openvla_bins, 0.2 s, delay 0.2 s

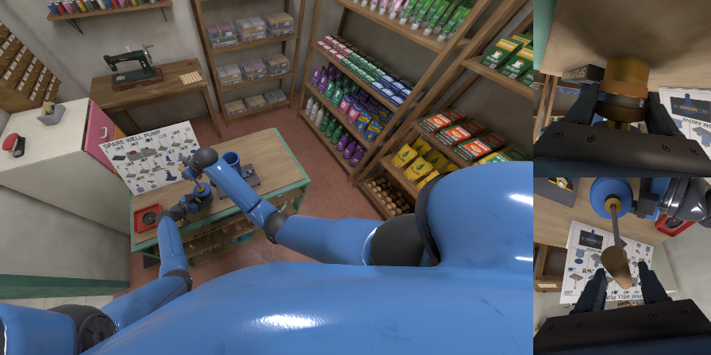R -321 -24 744, -58 17 80, -44 76 -48, 49. L -323 95 931, 46 -36 81, -85 -44 28, 67. Base. Camera 901, 0 -53 -85

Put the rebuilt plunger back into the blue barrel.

128 128 128 128 128 128 40 128 128 128 128 128 128 157 128 128 128
